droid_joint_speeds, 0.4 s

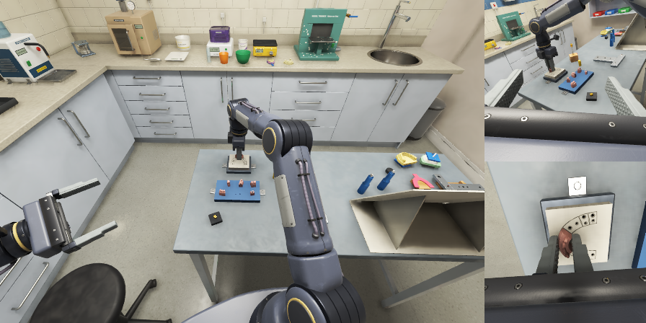R joints -1 57 -9 48 -13 75 113, 646 -260 45, 0 1 -100, -91 41 0, 17. L joints 22 12 -5 115 67 84 30, 411 169 248, 27 -96 -7, -93 -24 -29, 110. Torso joints 506. Base. Camera 49 -30 643, 66 -27 -70, -38 -93 0

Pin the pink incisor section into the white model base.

[0.00, 0.00, 0.00, -0.01, 0.00, 0.01, 0.00, 0.71, 0.00, 0.00, 0.00, 0.00, 0.00, 0.00, 0.00, 0.00, 0.000, 0.000, 0.000, 0.000]
